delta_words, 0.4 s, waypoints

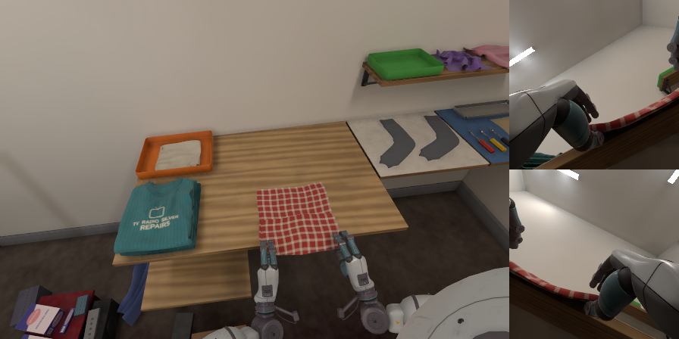R 243 861 480, -26 9 96, -3 -100 8, 32, tips 22 29 154, 30 81 155, 6 82 155. L -7 862 460, -2 9 100, 0 100 -9, 31, tips 22 -29 153, 30 -81 155, 6 -80 155. Base. Camera 1660, -5 71 71, 100 6 0

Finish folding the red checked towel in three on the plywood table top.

R down 3 tipaway 0 close 17t500510500i500490500m500492500 L down 3 close 16t500492500i500510500m500510500 B500500500
